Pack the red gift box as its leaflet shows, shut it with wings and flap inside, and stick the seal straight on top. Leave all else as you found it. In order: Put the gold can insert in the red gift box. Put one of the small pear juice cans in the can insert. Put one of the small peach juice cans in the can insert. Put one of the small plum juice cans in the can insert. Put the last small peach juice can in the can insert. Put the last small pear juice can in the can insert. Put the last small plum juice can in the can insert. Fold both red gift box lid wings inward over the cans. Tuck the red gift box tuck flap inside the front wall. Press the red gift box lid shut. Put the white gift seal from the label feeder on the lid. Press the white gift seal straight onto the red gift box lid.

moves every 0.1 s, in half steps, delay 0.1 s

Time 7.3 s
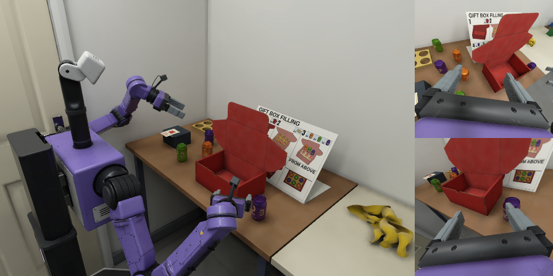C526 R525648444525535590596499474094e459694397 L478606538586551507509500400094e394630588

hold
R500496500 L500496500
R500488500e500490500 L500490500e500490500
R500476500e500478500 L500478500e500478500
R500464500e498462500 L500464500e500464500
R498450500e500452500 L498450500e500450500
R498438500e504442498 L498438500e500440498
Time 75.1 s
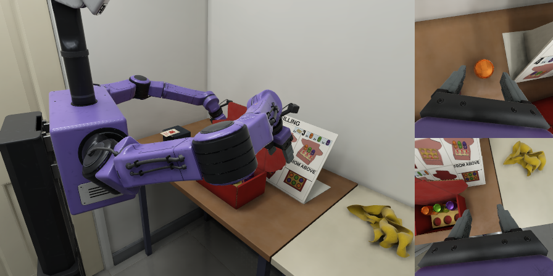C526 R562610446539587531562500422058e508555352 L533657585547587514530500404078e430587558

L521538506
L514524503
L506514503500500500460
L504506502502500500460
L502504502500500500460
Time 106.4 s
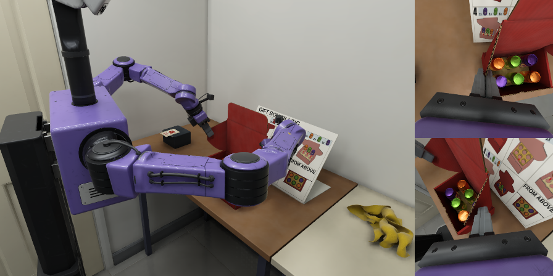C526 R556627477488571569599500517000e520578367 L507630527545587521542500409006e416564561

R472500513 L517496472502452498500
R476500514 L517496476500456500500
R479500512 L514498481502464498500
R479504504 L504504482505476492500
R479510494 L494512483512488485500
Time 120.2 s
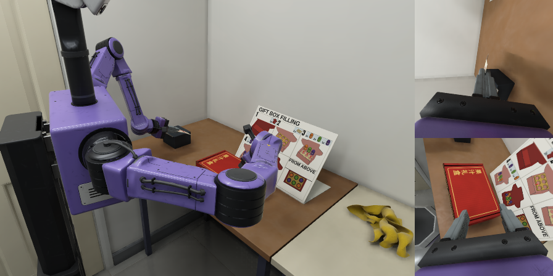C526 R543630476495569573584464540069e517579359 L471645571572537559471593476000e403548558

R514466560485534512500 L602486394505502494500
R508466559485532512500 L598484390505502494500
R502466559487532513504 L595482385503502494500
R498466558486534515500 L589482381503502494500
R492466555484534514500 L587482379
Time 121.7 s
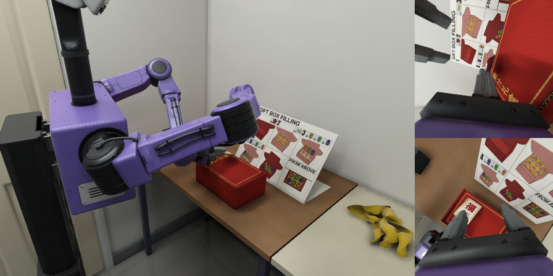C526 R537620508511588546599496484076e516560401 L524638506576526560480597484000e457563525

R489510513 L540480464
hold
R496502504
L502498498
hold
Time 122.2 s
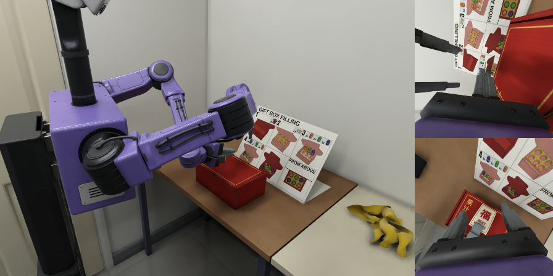C526 R536622509511590543598497479076e516560404 L529636501576526560480597484000e459563522

hold
R496520496500500500473 L495512493
R495540493500500500460 L487524487
R493560491500500500460e506516499 L482536482
R493568491500500500468 L478540480
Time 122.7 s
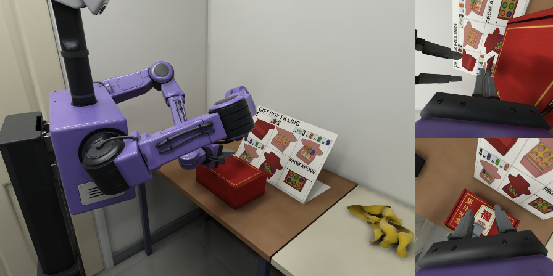C526 R535626509511590543598498479036e516561404 L527638500576526559480597484000e460565520

R495570493 L478542482
R494572495 L478542482
R496572498 L480542484
R498570498 L483538486
R498566498 L487528491
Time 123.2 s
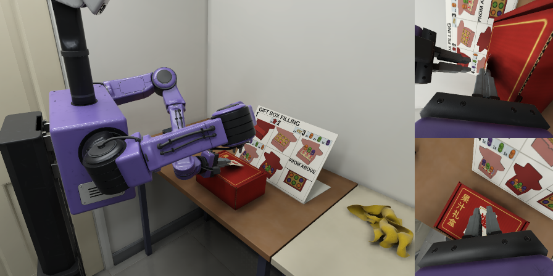C526 R534640508511590543598497479015e517567405 L523647496576526559480597484000e462569516

R500560498
R500548500
R498536500
R498528502
R498524500
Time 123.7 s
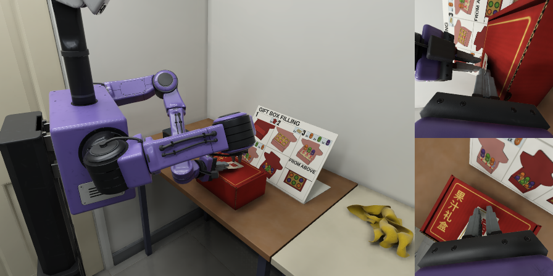C526 R534650508511590543598497479015e518571406 L523649496576526559480597484000e463571515

R500518500
hold
hold
hold
L500500500500500500510
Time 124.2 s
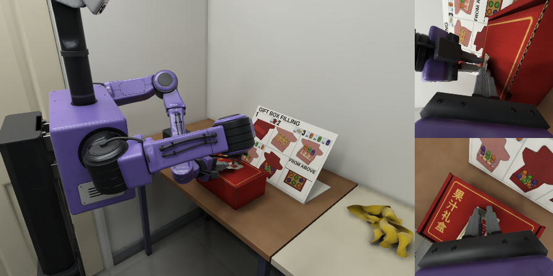C526 R534651508511590543598498479015e518572406 L523649496576526559480597484000e463571515

R500508500500500500500
hold
hold
L493498493
L474494481
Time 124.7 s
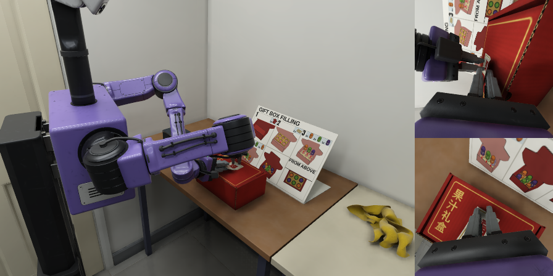C526 R534651508511589543598498479015e518572406 L522648495576526559480597484010e463571515

L453490465
L435490449
L428504442
L428530442
L444554456e515546449
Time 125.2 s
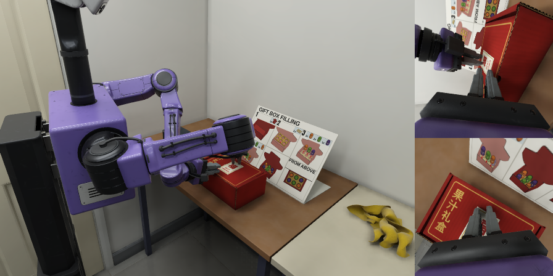C526 R534651507511589544598498479015e518572406 L512648487576526559480597484010e464568509

L468572477e513570475
R494508495 L496572498e506574497
R483508486e501490490 L515562514e505562511
R472508477 L520542518e500544516
R461510470 L517522514e499522512
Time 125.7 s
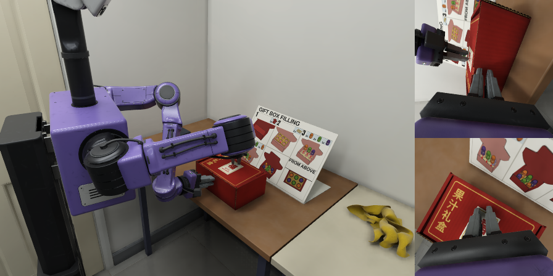C526 R533651507512589544598497479014e518571405 L509661485576526560480597484010e466580504

R455510465
R456510463
R459510466
R461508468
R459508468
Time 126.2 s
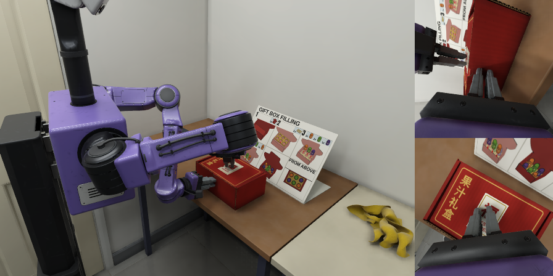C526 R525652501512589544598497479014e519568400 L509662485576526559480597484011e466582505

R457508465
R465500470498504502500
R480484482498510502500
R502472500500520502508
R528470519500530502500
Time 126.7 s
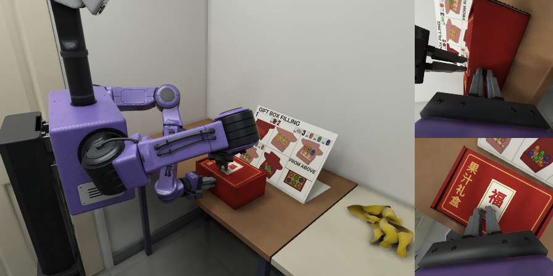C526 R520651496513589543597497476015e519565397 L509662485576526559480597484011e466582505

R547480533500540502515
R560488543500546502500
R566494545502550502508
R567496547502550500500
R560498543502546500503
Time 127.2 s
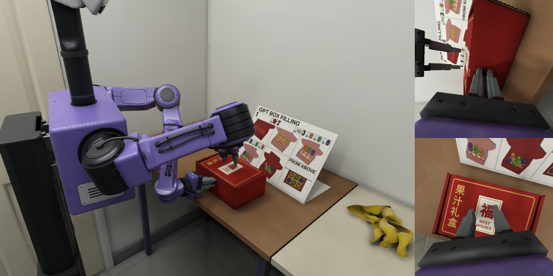C526 R530647503524589538585499448039e516564406 L509662485576526559480597484011e466582505

R549504535502538500500 L504500502500500500500
R534516524502530500500
R523530514500520500500
R506532501500512500500
R487526489
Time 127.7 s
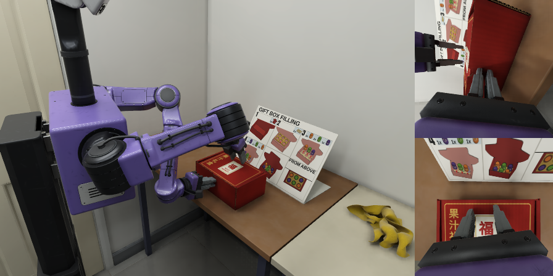C526 R537650508531589533573500432042e514568413 L509662485576526560480597484010e466582504

R474514477
R465508470500502500500
R459510468
R457510467
R455510465
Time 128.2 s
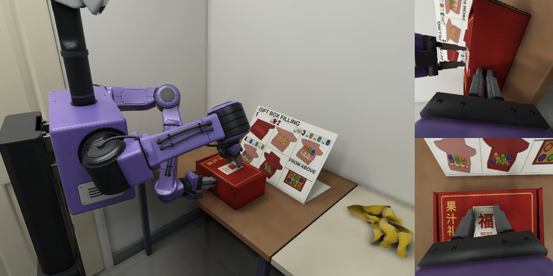C526 R531651503532589533572499431042e515565410 L509662485576526560480597484010e466582504

R456510463
R454510463
R456510463
R461504468
R465494474
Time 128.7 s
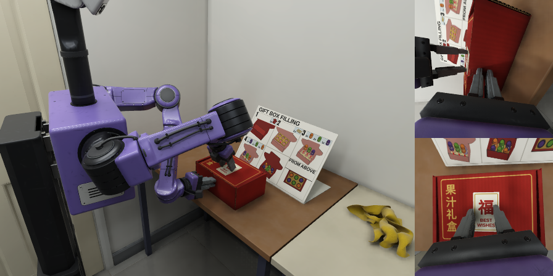C526 R524652497533589533572499431042e516562406 L509662485576526559480597484010e466582504

R472478479
R483462488
R493460493
R496472498
hold
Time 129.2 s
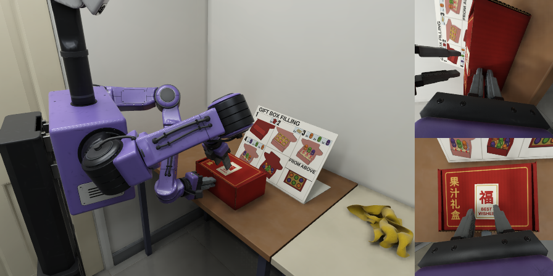C526 R520646494532589533572500431042e515558403 L509662485576526559480597484010e466582505

hold
hold
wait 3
R504502502
hold
hold
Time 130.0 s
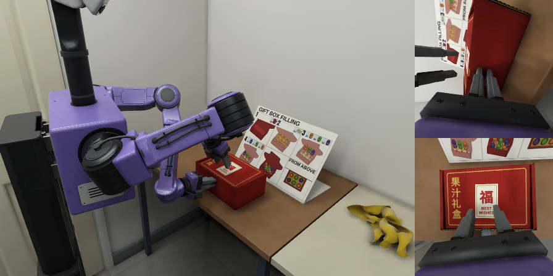C526 R520646494532589532572500431042e515558403 L509662485576526560480597484010e466582505

hold
hold
R518490500 L485496490
R536484500 L468490481e501494486
R564488501 L455474485e500482500
R583500497 L453458503500500500505e497468514
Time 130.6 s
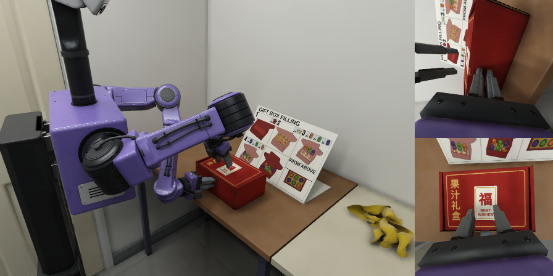C526 R523645494531589532572500431042e516558402 L507661484576526559480597484010e466581503

R585508493 L460438538e489442543
R578508488500500500503 L467426569500500500522e479426564
R547490477 L472416592e467412585
R514470467 L477410602500498500515e451410597
R489454457 L486412611e436414608
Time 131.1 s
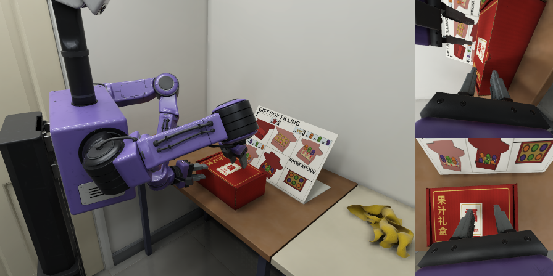C526 R537645492531589532572500431045e517560397 L500648493576526559479596484045e462567516

R477452451500500498505 L496416614e421424616
R482456444 L506422617
R490462439 L512430614
R494468439 L514442598
R496472447 L512456576502500500503
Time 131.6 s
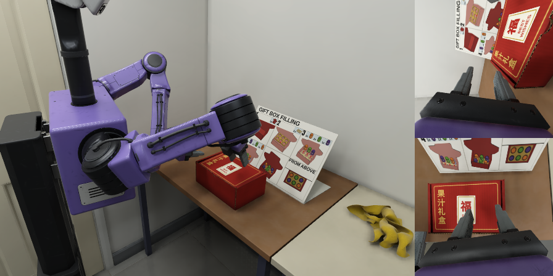C526 R534636482532589533572499431050e516554385 L500633516576526559480597484047e445554538

R494480463 L507472547
R496490479
hold
hold
hold
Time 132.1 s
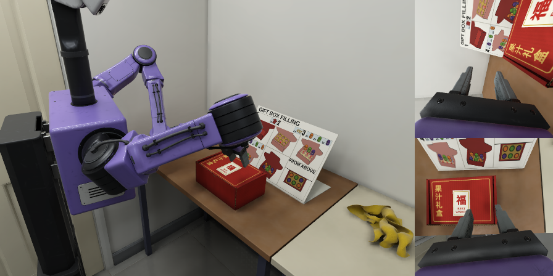C526 R533633476532589533572499431050e515552380 L501628523576526560479597484050e439552543

hold
hold
hold
hold
hold
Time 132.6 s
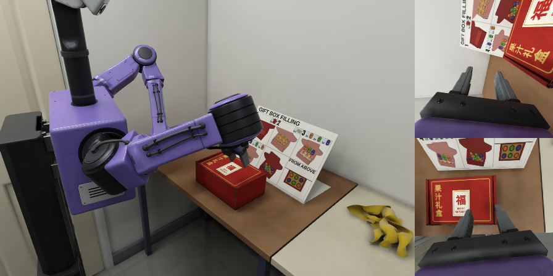C526 R533633476532589532572499431050e515552381 L501628523576526560480597484050e439552543

hold
hold
hold
hold
hold
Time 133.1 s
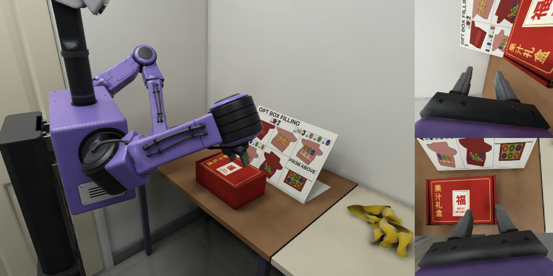C526 R533633476532589532572499431050e515552381 L501628523576526560480597484050e439552543

done
